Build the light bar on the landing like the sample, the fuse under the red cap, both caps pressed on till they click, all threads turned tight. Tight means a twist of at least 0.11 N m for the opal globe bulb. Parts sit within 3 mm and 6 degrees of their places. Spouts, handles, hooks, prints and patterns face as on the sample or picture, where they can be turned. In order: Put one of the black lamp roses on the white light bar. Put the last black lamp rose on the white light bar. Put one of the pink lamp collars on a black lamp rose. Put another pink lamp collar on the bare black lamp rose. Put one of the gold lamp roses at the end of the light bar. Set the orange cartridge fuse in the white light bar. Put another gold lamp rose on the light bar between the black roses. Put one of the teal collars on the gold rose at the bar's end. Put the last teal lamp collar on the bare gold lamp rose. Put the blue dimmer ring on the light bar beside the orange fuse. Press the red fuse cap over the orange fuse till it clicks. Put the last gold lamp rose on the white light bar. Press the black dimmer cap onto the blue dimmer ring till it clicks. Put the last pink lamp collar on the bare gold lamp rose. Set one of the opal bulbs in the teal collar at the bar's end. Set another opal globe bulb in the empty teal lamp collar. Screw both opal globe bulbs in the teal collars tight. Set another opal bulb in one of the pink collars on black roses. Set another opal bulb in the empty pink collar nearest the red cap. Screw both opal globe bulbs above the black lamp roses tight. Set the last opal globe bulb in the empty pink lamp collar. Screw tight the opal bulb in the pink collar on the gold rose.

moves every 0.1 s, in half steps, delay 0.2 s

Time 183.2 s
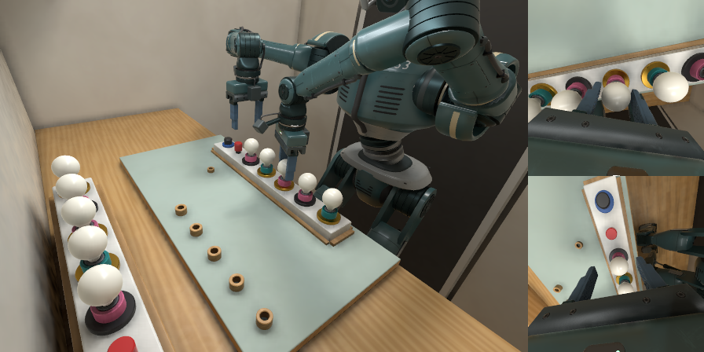C531 R490577444499600499581501559069e478530518 L520595407500600500466500594052e560503355

L500500500
L499500498500498500500
L500500500500500500489
L500500500
hold
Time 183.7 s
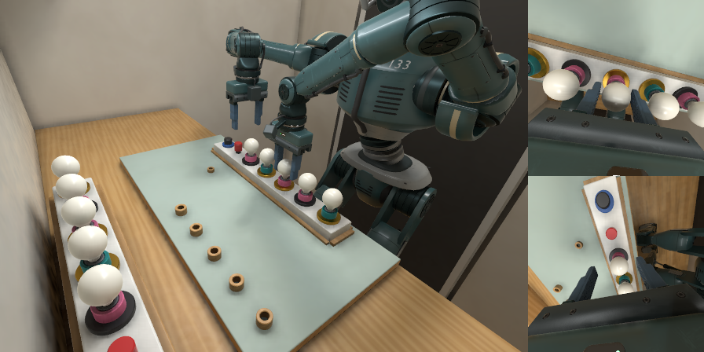C531 R490577444499600499581501559069e478530518 L519595407500600500437500578052e560500357

hold
L500500500500518500500
L500500500500560500497e499512490
L500500500500594500497
L500500500500608500497
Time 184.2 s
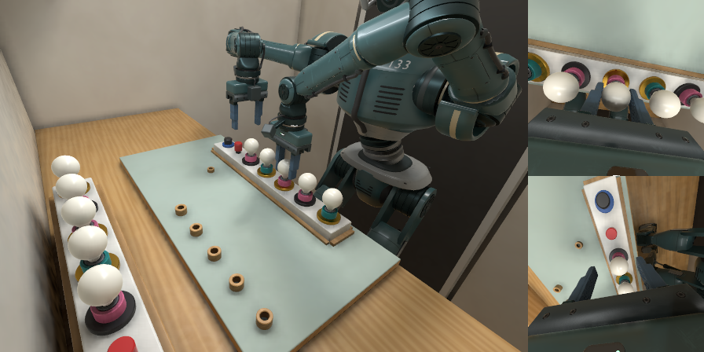C531 R490577444499600499581501559069e478530518 L519595407500600500441500581044e560501357

L500500500500610500500
L500500500500610500500
L500500500498610501500
L500500500498610501500e499518490
L500500500500610500500
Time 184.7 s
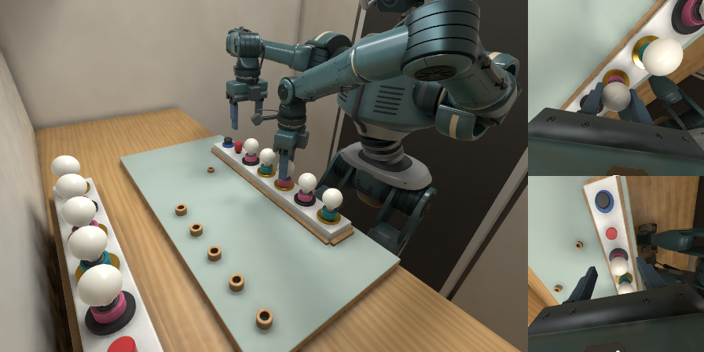C531 R490577444499600499581501559069e478530518 L519595407501600501534499594044e559508352

L500500500500610500500
L500500500501610502500
L500500500501608502500e501514491
L500500500498610501500
L500500500498610501500
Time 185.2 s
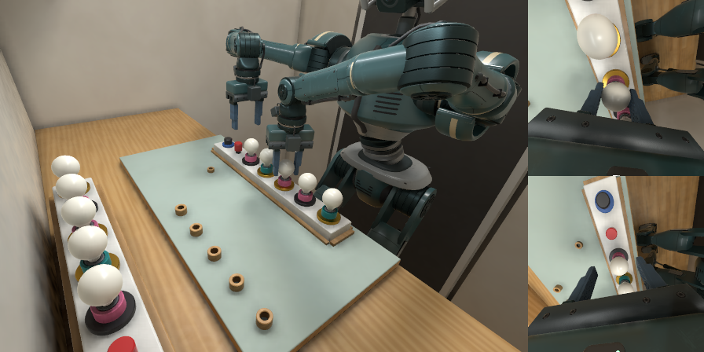C531 R490577444499600499581501559069e478530518 L519595407500600501600499507044e559514348

L500500500500610500500
L501500502500610500500
L501500502500610500500e499514496
L501500502500610500500
L500500500500610500500
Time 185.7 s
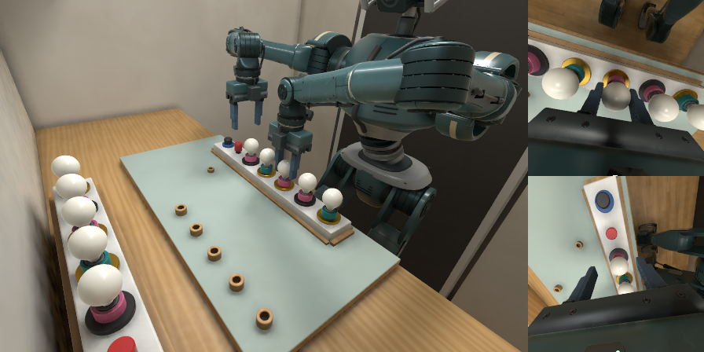C531 R490577444499600499581501559069e478530518 L519595407500600500565500424044e559519347

L500500500500610500500
L501500502500610500500e499510498
L501500502500610500500
L501500502500592500500
L500500500500550500500
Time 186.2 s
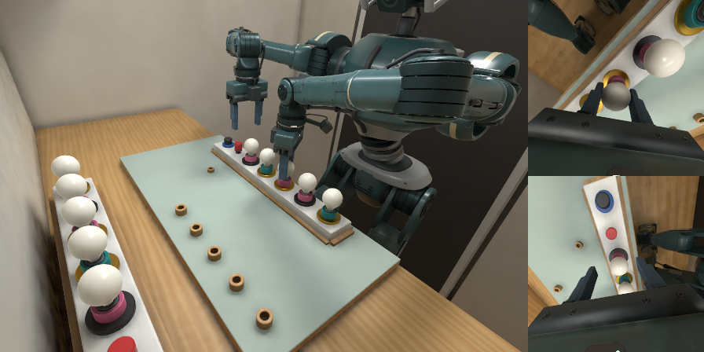C531 R490577444499600499581501559069e478530518 L519595407500600500458501409044e559523346

L500500500500516500505
hold
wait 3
L501500502500502500510
hold
L500500500
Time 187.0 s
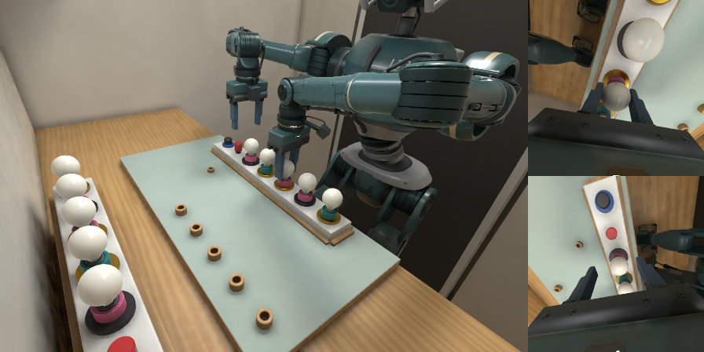C531 R490577444499600499581501559069e478530518 L519595407501600500432501427044e559524345

hold
R499496503502500499520 L500496500
R496488506 L500482500
R489474512 L500462500
R482456523 L501436497
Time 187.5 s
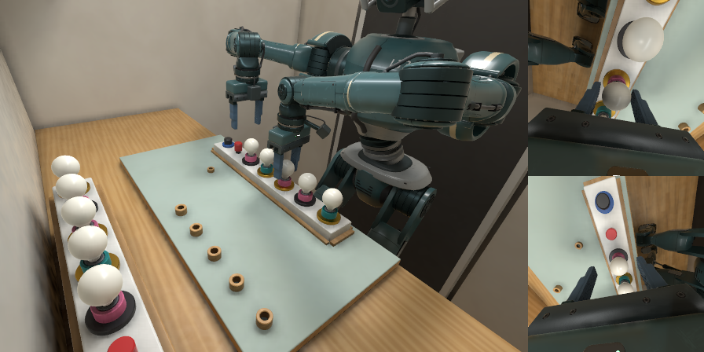C531 R490577444500600500581501559071e478530518 L519595407501600500431501428054e559524345

R476442531 L506416492e521450493
R475440533 L517406480500496500500
R476450529 L524408469500490500536
R483474520 L528416464500488500500
R490494514 L527434466500488500500
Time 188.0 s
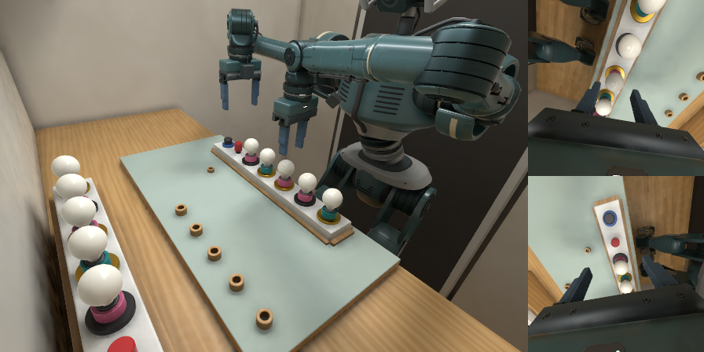C531 R484563451500600500580501559089e481528524 L522574404500600501432501426054e564514343

L519462475500490500500
L510486484499492498500
L506498492499496498500
L501502497
hold
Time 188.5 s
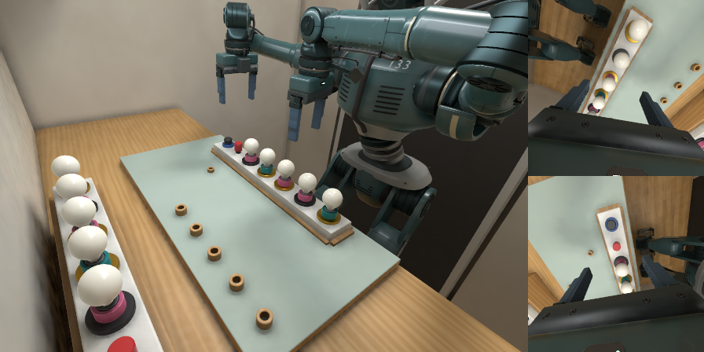C531 R482561454500600500580500559089e483528526 L527562397500600501440501420090e573508338

hold
hold
hold
hold
hold
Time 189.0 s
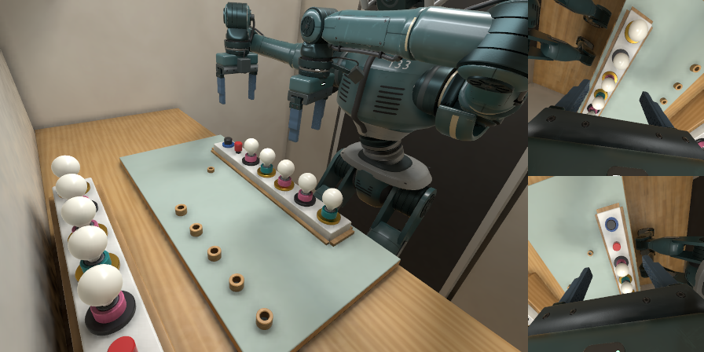C531 R482561454500600500580500559089e483528526 L527562397500600501440501420090e573508338

hold
hold
hold
hold
hold
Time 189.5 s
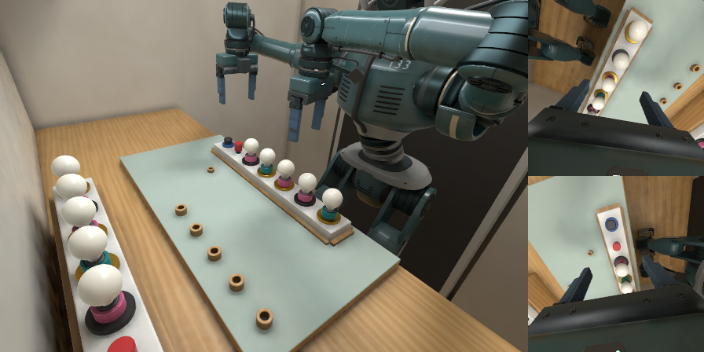C531 R482561454500600500580500559089e483528526 L527562397500600501440501420090e573508338

done
